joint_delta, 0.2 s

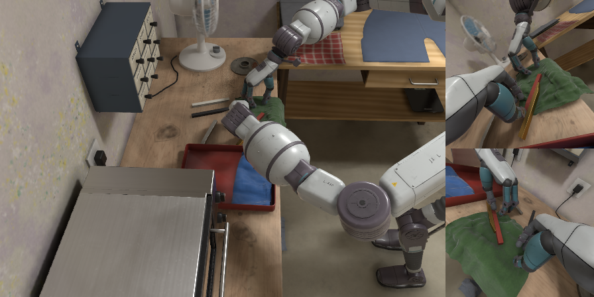R joints 80 57 -65 112 53 -55 38, 708 -186 842, -3 12 -99, 94 34 1, 24, tips 21 36 153, 30 80 155, 6 81 154. L joints 91 34 -75 86 100 -48 -43, 767 -30 852, 3 -21 -98, -16 96 -21, 20, tips 20 -37 153, 30 -78 155, 6 -77 154. Torso joints 437. Base. Camera 700 984 1855, 9 -67 -74, -100 -9 -4

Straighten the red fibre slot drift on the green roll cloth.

R500500499498503501498501t500500501i500500500m500502501 L516497477518464490551501t502502500i500500500m500500499 B500500500
